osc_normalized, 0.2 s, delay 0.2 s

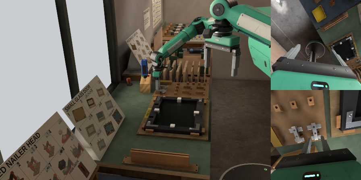R 632 -413 46, 0 0 -100, 24 97 0, 35. L 463 420 466, -1 0 -100, 56 -83 0, 110. Base. Camera 746 1369 821, 2 -91 -41, -100 0 -6

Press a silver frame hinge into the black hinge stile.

[-0.001, 0.001, -0.022, 0.000, 0.000, 0.000, 0.37, 0.000, 0.000, 0.000, 0.000, 0.000, 0.000, -1.00, 0.000, 0.000, 0.000]
